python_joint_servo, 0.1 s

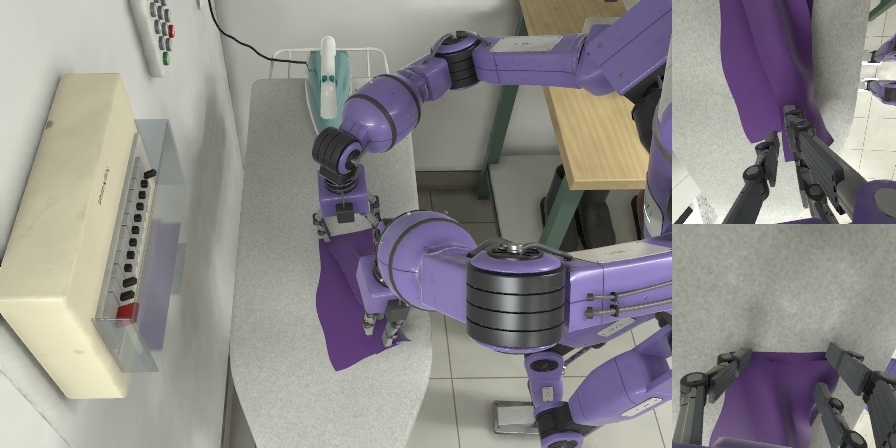R joints 63 48 -47 92 -112 97 136, 540 -158 898, -10 0 -100, -99 -6 10, 91. L joints 123 51 -124 114 -91 46 5, 499 87 963, 12 2 -99, -97 -20 -12, 14. Torso joints 507. Camera 568 683 2072, 0 -59 -81, -100 1 -1
right.servo_j([1.093, 0.838, -0.821, 1.614, -1.947, 1.686, 2.376])
right.gripper.move(0.091)
left.servo_j([2.153, 0.894, -2.162, 1.991, -1.591, 0.811, 0.095])
left.gripper.move(0.014)
torso.move(0.507)

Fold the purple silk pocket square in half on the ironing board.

right.servo_j([1.095, 0.839, -0.821, 1.614, -1.946, 1.689, 2.378])
left.servo_j([2.111, 0.864, -2.171, 1.959, -1.622, 0.790, 0.111])
